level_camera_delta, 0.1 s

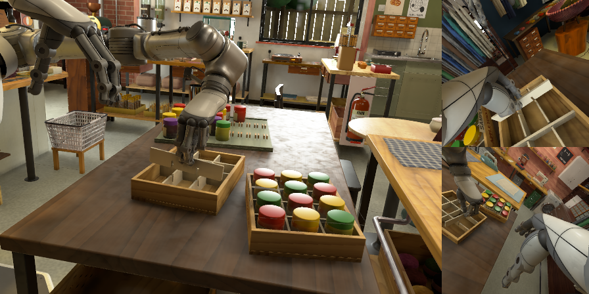R -212 112 562, 0 100 0, 98 0 -20, 104, tips 9 -10 133, 25 112 135, 6 113 135, -11 113 131. L -50 277 744, -9 99 -5, 33 8 94, 0, tips 17 -43 134, 26 -57 135, 8 -57 135, -11 -46 60. Base. Camera 365, 2 32 95, 100 -6 0

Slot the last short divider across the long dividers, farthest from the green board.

R500500500t500500500i500500500r500500500 L500504500499502500500t499480491i497509496m499509495r500501501 B500500500
